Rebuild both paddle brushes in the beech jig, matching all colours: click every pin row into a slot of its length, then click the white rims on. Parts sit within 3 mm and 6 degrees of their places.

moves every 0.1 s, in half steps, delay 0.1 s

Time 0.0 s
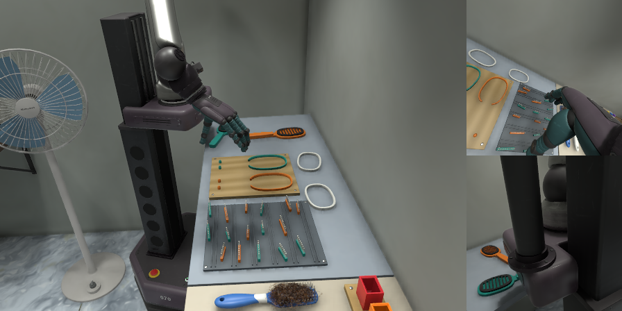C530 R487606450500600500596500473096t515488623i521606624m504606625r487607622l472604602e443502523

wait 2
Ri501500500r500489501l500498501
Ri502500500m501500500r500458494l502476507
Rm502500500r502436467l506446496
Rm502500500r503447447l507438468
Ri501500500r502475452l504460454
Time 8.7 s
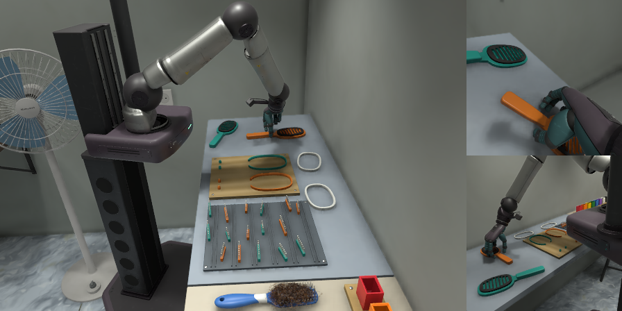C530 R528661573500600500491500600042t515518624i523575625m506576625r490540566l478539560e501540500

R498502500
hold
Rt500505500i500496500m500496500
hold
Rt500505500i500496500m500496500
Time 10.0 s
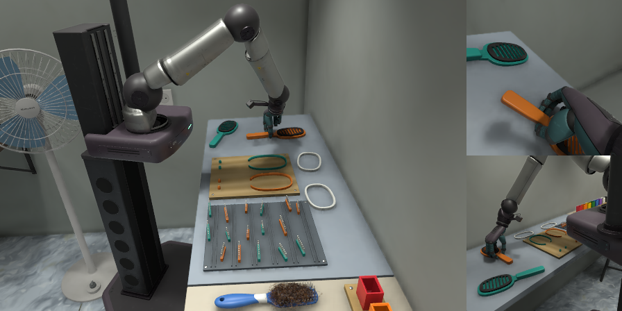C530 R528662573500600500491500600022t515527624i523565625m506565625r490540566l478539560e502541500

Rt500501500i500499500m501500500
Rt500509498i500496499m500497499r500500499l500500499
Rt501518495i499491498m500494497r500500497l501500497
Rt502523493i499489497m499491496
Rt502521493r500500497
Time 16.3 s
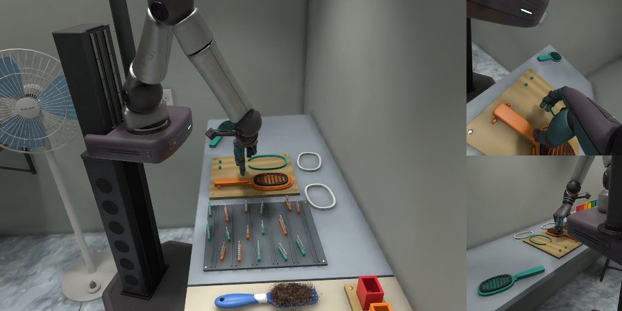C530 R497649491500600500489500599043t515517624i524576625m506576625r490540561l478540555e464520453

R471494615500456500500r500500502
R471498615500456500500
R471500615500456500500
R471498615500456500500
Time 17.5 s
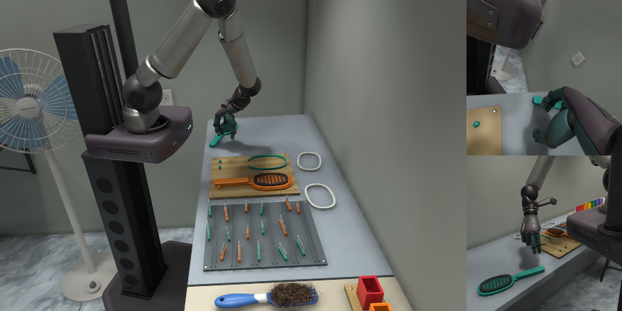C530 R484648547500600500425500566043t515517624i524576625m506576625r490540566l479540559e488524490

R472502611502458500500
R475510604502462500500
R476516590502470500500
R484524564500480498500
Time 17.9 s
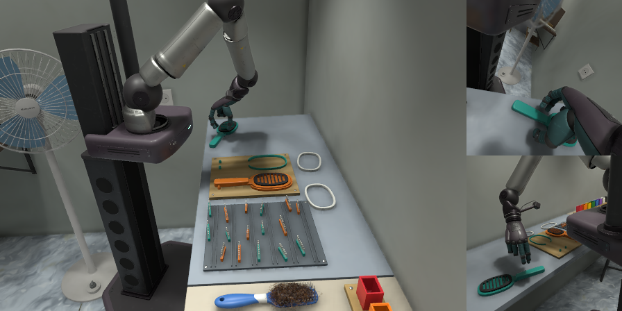C530 R479648569500600500409500542043t515517624i524576625m506576625r490540566l479540559e493529506

R489528537
R494522515
hold
hold
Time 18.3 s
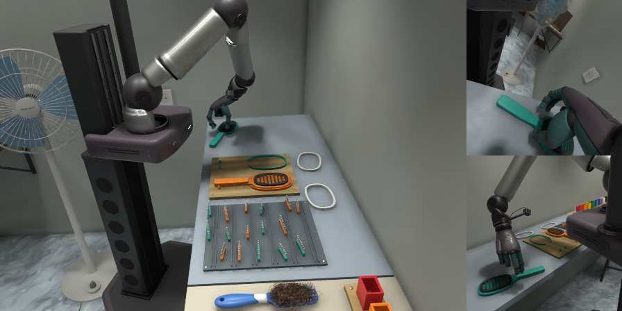C530 R477653577500600499406500534043t515517624i524576625m506576625r490540566l479540559e495535514

hold
hold
R497518494e507510509
R495536491e515522512
R493546491e518530514
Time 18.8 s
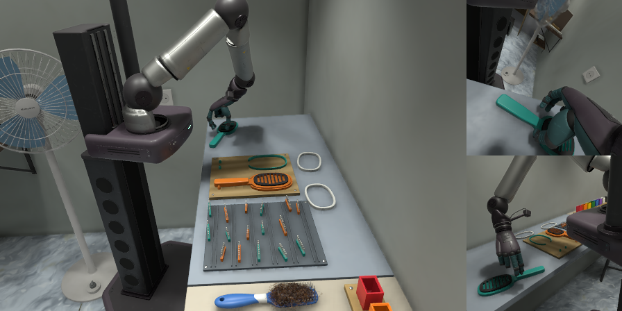C530 R477654577501600500406501534043t515517624i524576625m506576625r490540566l479540559e496535515

R495540493e517532510
R496528498e511524509
R498518498e507516507
Re503510506
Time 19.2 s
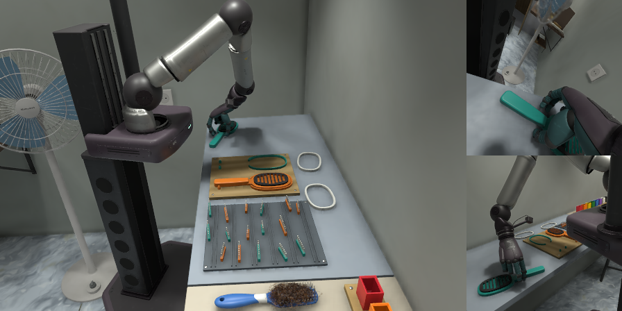C530 R477661576500600500406500534043t515517624i524576625m506576625r490540566l479540559e498540517

hold
hold
Rt500505500i500495500m500495500
hold
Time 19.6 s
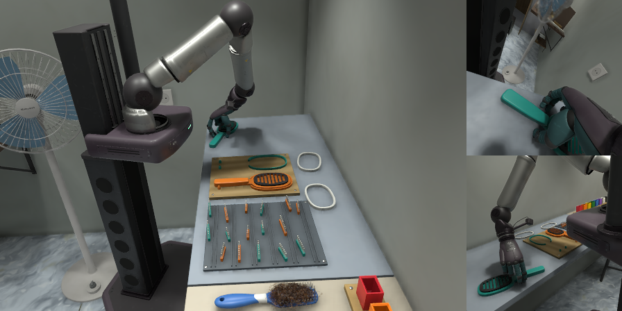C530 R477662576500600500406500534043t515517624i524576625m506576625r490540566l479540559e499541517

Rt500505500i500495500m500495500
Rt500504500i500494500m500495500
Rt500504500i500495500m500495500
Rt500504500i500494500m500495500
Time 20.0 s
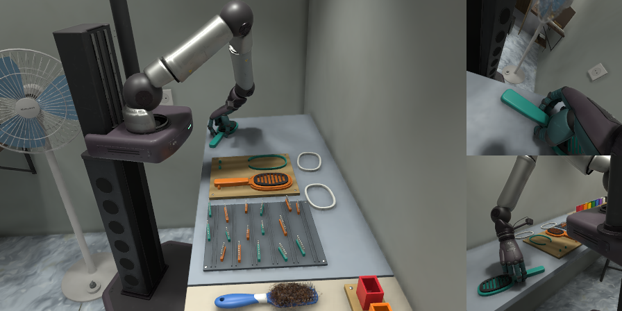C530 R477662576500600500406500534030t515523624i524569626m506569625r490540566l479540559e499541517

Rt500504500i500494500m500495500
Rt500505500i500494500m500495500
Rt500505500i500494500m500495500
Rt499500500i499499500m500495500
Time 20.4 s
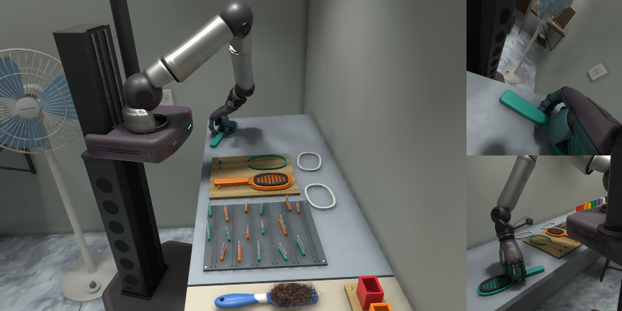C530 R477662576500600500406500534021t515527625i524563626m506563625r490540566l479540559e499541517

Rt500508498i499495499m500497499
Rt501517495i498492497m499494497r500500497l500500497
Rt502525492i498489496m499492495
R498500500t502523493r500500497
Rt503523493i498488496m500490496r500500497l501501498
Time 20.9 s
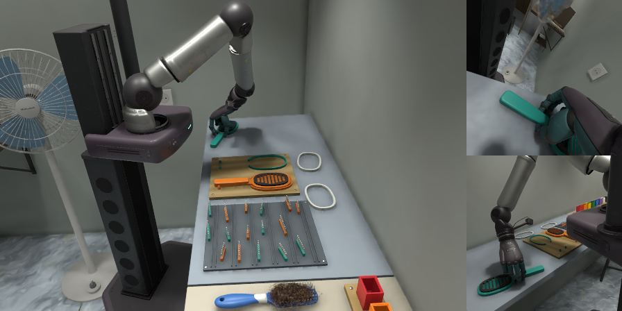C530 R477662576500600500406500534018t515528624i523562626m506562625r490540563l479540557e499541517

Rl501501498
Rr500500497l501501498
hold
Rr500501497l500500498
R498488498
R498468498
R499446496500504500500r500501498l500501498
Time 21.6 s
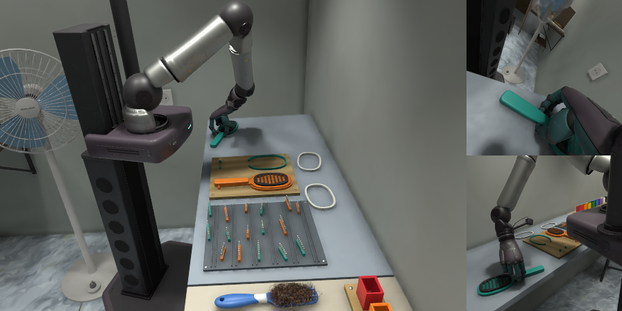C530 R477662576500600500406501534018t515528624i523562626m507561625r490540558l479541553e499541517

R499428490500510500500
R505424478502520500500
R511430461502532500500r500501499
R518448442500540500500e465444429
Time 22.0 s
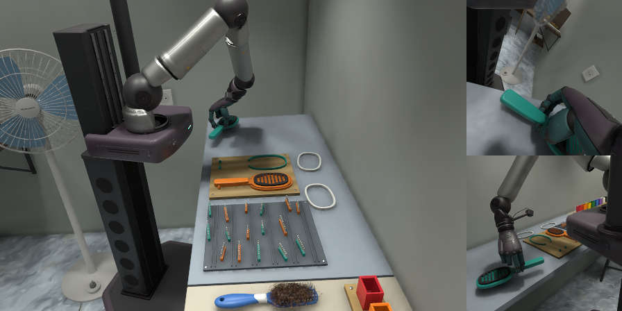C530 R477652575500600500408500539018t515528624i523562626m507562625r490541557l478542551e495533512

R521464430500544502500e465452427
R524480424500544502500
R524490420500544500500
R527496419500544500500
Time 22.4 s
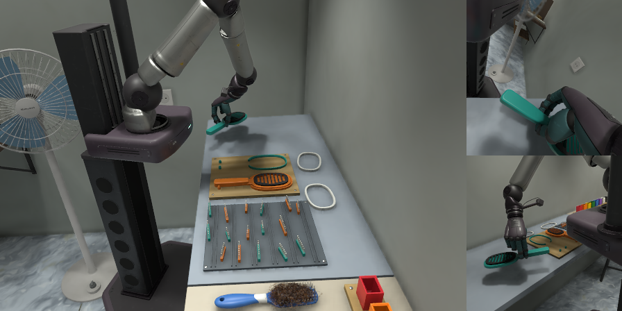C530 R481645565500600500420500560018t515528624i523562626m507561625r490542556l478542551e489524499

R527500419500544500500
R525500418500544500500
R525500418500544498500
R525500418500542498500
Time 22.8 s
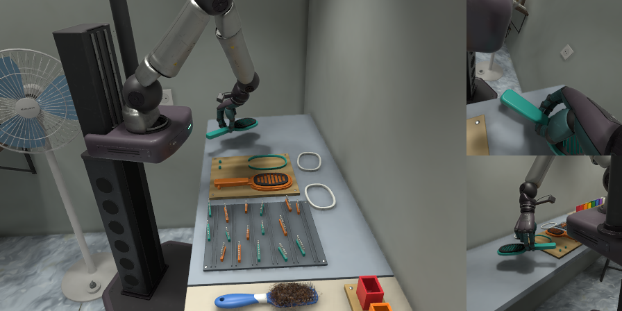C530 R486645551499600500438499578018t515528624i523562626m507561625r490542556l478542551e485521486

R524500420500542500500
R526500421500544500500
R526500421498544500500
R525502418498544500500
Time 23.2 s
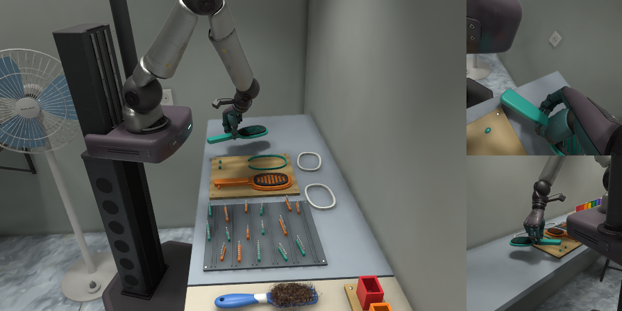C530 R490645538500600500459499591018t515528624i523562626m507561625r490542556l478542551e479519474

R525502418500544500500e462492451
R525504418500544500500e464496451
R526508421500542498500e466500453
R521512432498534498500e475508456
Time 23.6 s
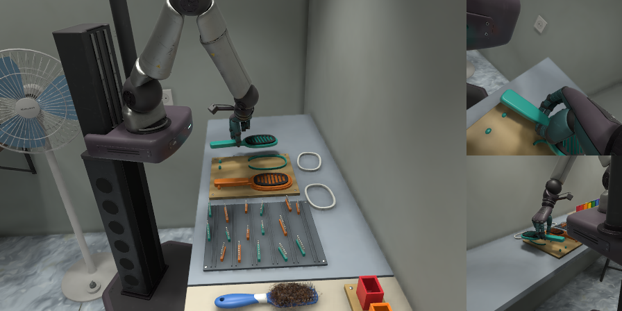C530 R494645526499600500481500598018t515528624i523562626m507561625r490542556l478542551e472518465

R515518449e492514467
R508518471500510500500e503516478
hold
hold
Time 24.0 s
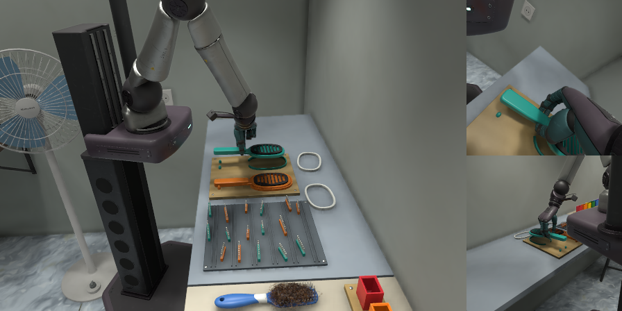C530 R498648515500600500500500600018t515528624i523562626m507561625r490542556l478542551e470520459

hold
hold
R498516502
R496530503500502500500
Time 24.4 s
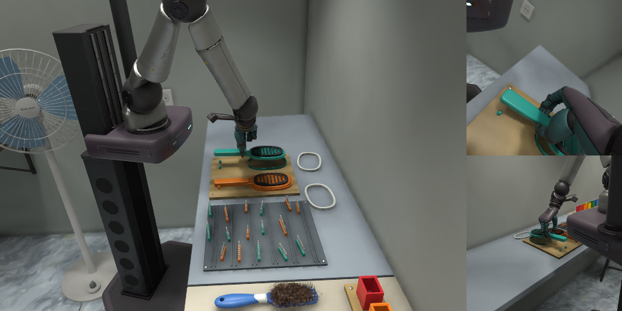C530 R499649514500600500500500600018t515528624i523562626m507561625r490542556l478542551e470520458

R496540503
R498538502
R498532500
R498526500
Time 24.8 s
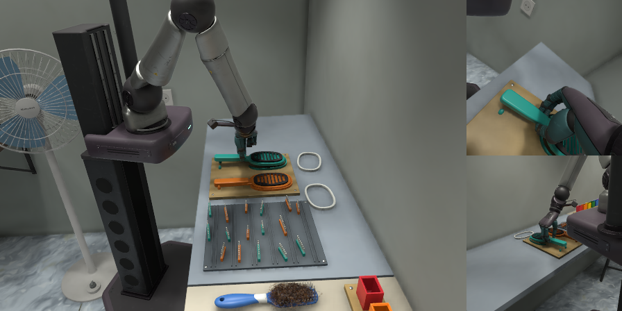C530 R498655515499600500501500600018t515528624i523562626m507561625r490542556l478542551e475526455

R498520500
R498516500
R498510500
hold
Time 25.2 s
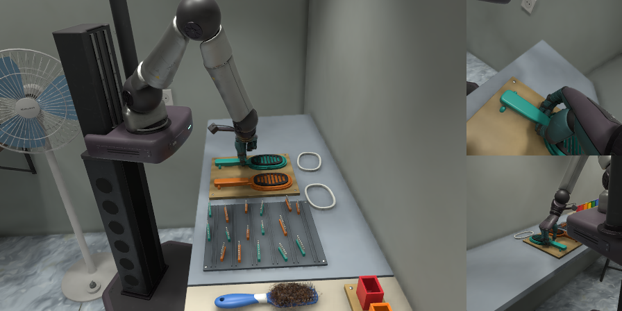C530 R498659515500600500501500600018t515528624i523562626m507561625r490542556l478542551e478530453

hold
Rt502517495i499491497m499492496r500501500
R498498500t501506499i500497499m500497499
R498496500t500499500i500501500m500501500r500499500
R498492500t500497500i500503500m500503500r500499500
R498480500t500495500i499505500m500505500
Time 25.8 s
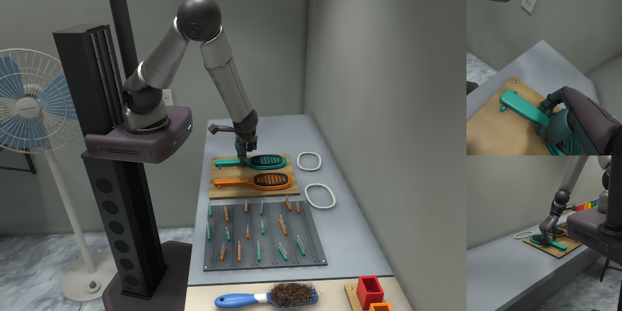C530 R498659515500600500501500600021t515526625i524563626m507563625r490542556l478542551e478530453

R498468500t500488499i500514499m500515499r500500503l500499501
R498460500t500491500i500511500m500512500r500499504l500498505
R498458500t500495500r500499507l500499504
R498470500l500499503
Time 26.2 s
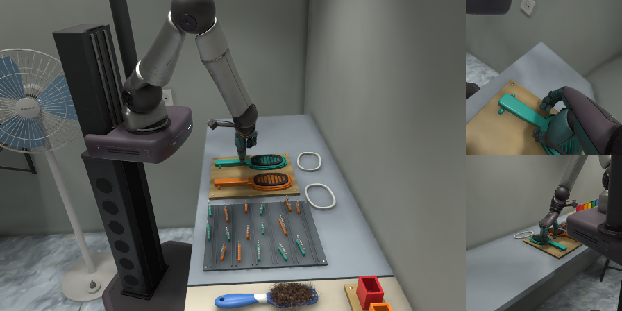C530 R498655515500600500501500600042t515517624i524574625m507574625r491541559l478541553e475526455

Rt500502500r500500504l501498503
Rl501499504
Rt500501500r500500502
hold
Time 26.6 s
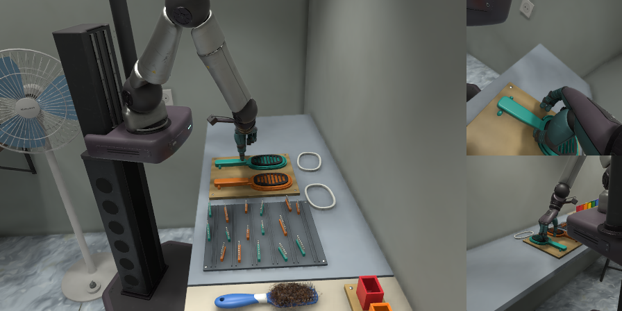C530 R498651515500600500501500600043t515518624i524576626m507576625r491541564l479539558e472523457

hold
Rt500499500i500501500m499499500
Rt500493501i499509501m499491497
Rt500482501i496519501m498475479
Rt500474499i493525498m500469459
Rt500477498i493521497m501478459r499500501
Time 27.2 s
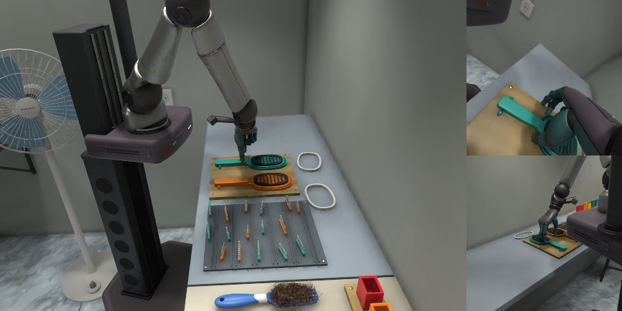C530 R498651515500600500501500600052t515507626i521590627m505558613r491540565l479539559e472523457

Rt500485497i495512497m501493474
Rm500498490
Rm500499494
Rm500499495
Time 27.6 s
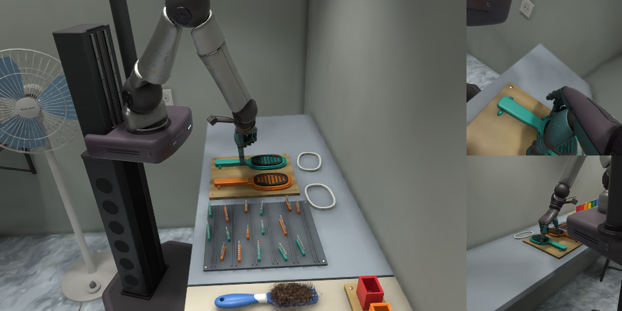C530 R498651515500600500501500600072t515488623i515606624m506544579r490540566l479539559e472523457

R499490494t500517502i500488502
R500476486
R503470460t500515501i500488501
R507474426t500510500i500489500e460474499
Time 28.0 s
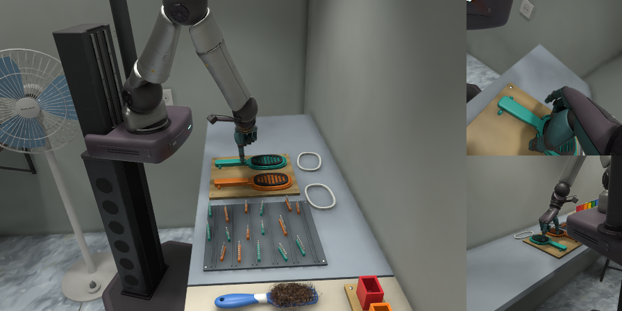C530 R498649514500600500501500600052t515502625i515595626m506543574r490540566l479539559e471522457

R511484397t500510500i500489500e463484487
R516492379t500513500i500489500e469494478
R514498373500498500500t500511500i500489500e476504471
R515502371t500509500i500489500
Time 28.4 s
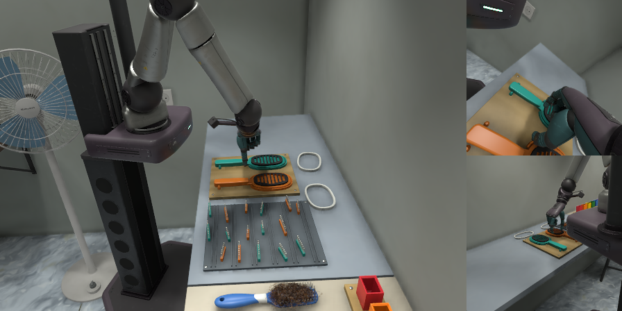C530 R500647500500600500501500600036t515512625i515583626m506543574r490540566l479539559e464518455

R515504371t500500499i500497499
R515504371498498500500t501508498i501490498m500500498r500500498l500500498
R515502371t500500499i500497500m500501500r501500500l501500500
R515502371t501509499i501490499m500500498r500500499l500500499
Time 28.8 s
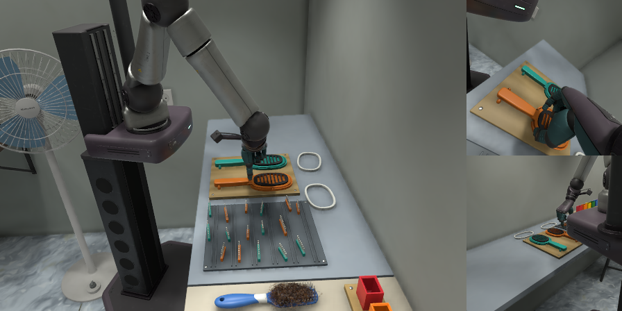C530 R503647478500600501500499600024t515520624i516574625m506543574r490540566l479539559e461521449

R515502371t499500501i499501501m500500501r500500501l500500501
R515502371500498500500t500506500i500495499m501500500r500500499
R515502371t499497501i499503501m500500502r500500501
R516504373e509540465
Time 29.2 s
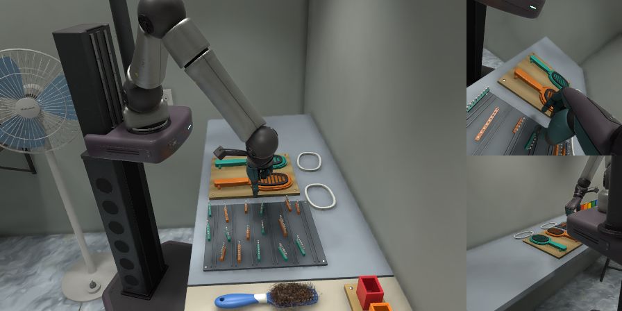C530 R506648453500600501499499600015t515525624i516568625m506543573r490540565l479539559e460525443

R515506381
R512508393498498500500
R509512414
R506516440
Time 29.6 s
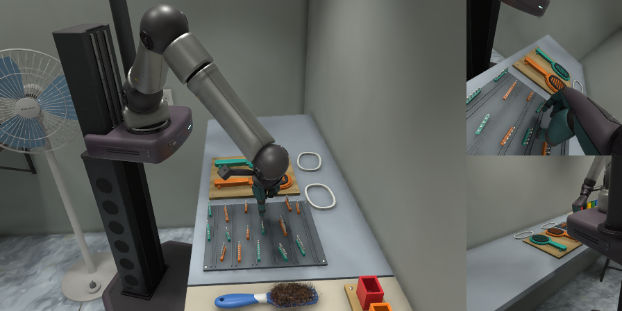C530 R509649433500600500498500600019t515522625i515571626m506543575r490540566l478539559e461533436

R502516466
R502510484
R501504496
hold
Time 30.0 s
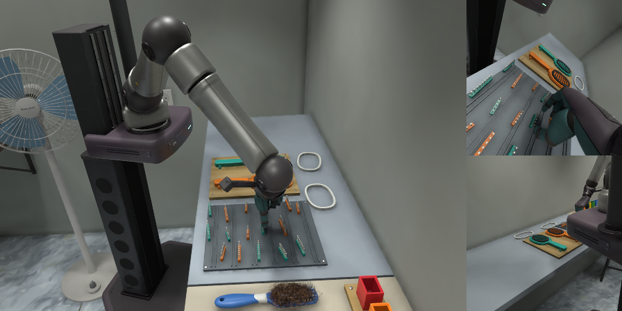C530 R510651427500600500498500600019t515522625i515571626m506543575r490540566l478539559e462537433

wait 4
R500498502
R499498504
hold
hold
hold
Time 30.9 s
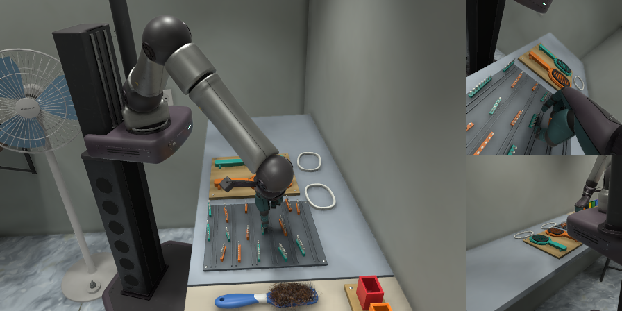C530 R510651427500600500498500600019t515522625i515571626m506543575r490540566l478539559e462537433

R496514499500502500500
R494528499500504500500t500502500i500499500
R494536499
R496532501
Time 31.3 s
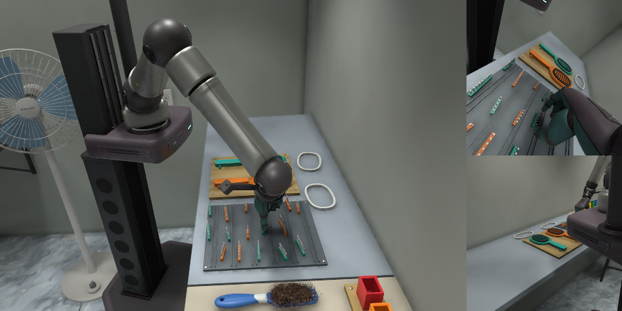C530 R510653427500600500499500600019t515522625i515571626m506543575r490540566l478539559e462538432

R498520502
R500510502
hold
Rt500505500i500494500
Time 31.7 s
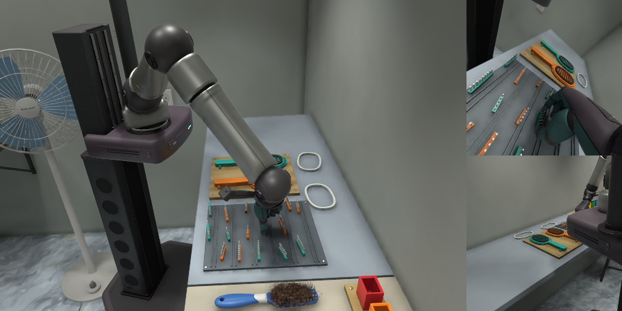C530 R509658427500600500500500600017t515524625i515570626m506543575r490540566l478539559e463541431

hold
Rt500505500i500494500
Rt500502499i500497499m500500499
Rr500500499l500500499
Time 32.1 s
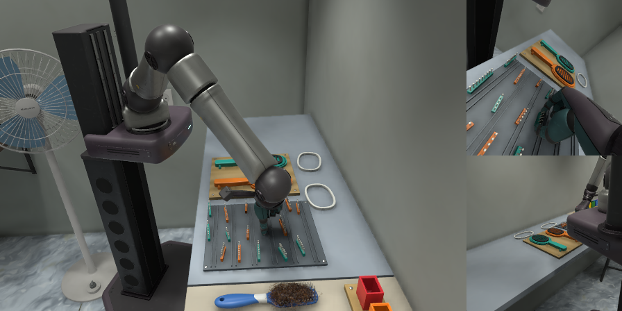C530 R510658427500600500500500600013t515527625i515567626m506543575r490540566l478539559e463541431

Rm500500498r500500498
hold
hold
R498478502
R499456508
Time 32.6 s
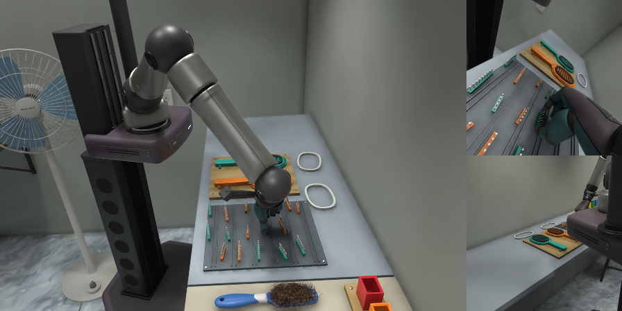C530 R510658427500600500500500600013t515526624i515566625m506543573r490540564l478539559e463541431

R501440538499500504500
R502440577497500508500
R504456611496500512500
R504472628495500511500
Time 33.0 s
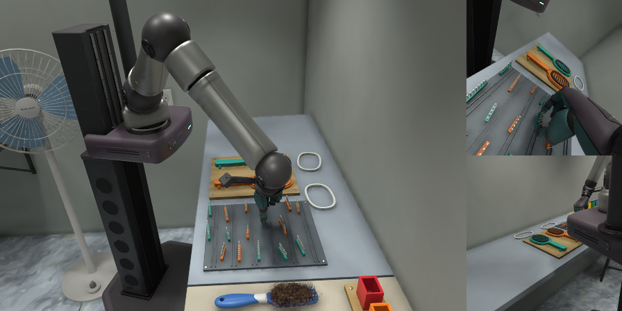C530 R510650432498600500500500600013t515526624i515566625m506543573r490540564l478539559e462535435

R505486636496500512500
R504492638496502512500e531464560
R504494638496502512500
R504494638495502511500
